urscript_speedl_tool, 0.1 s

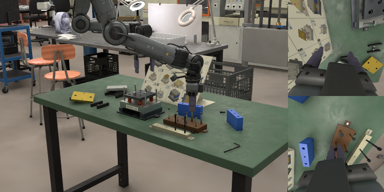R 204 536 1583, 0 100 0, -22 0 -98, 11. L -6 452 1998, 0 100 0, -90 -1 -43, 80. Base. Camera 622, -1 29 96, 100 2 0

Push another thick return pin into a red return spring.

speedl(in_tool([-0.001, -0.010, -0.138, 0.00, 0.00, 0.00]), a=5) # right
rq_move(237) # right
speedl(in_tool([0.000, 0.000, 0.000, 0.00, 0.00, 0.00]), a=5) # left
rq_move(37) # left
set_base([0.000, 0.000, 0.00])
